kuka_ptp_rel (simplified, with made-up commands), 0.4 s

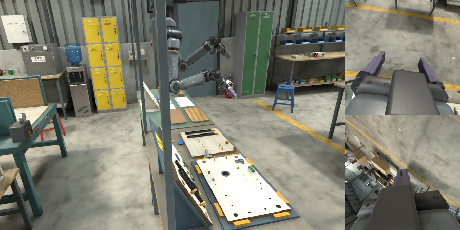R joints -10 14 -18 116 62 -59 103, 458 -350 314, 59 -40 -70, -33 67 -67, 4. L joints 24 5 -2 108 7 -87 -5, 640 276 511, 70 7 -72, 2 -100 -7, 94. Torso joints 724. Base. Camera -229 -1850 821, 14 92 -37, 99 -17 -4

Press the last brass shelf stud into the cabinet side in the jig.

R: PTP_REL {A1 -3.95, A2 4.79, A3 -2.02, A4 6.55, A5 -10.36, A6 0.17, A7 -1.83}
R: GRIP(0.0)
L: PTP_REL {A1 -11.44, A2 4.67, A3 -9.13, A4 11.42, A5 4.64, A6 11.11, A7 6.21}
L: GRIP(41.3)
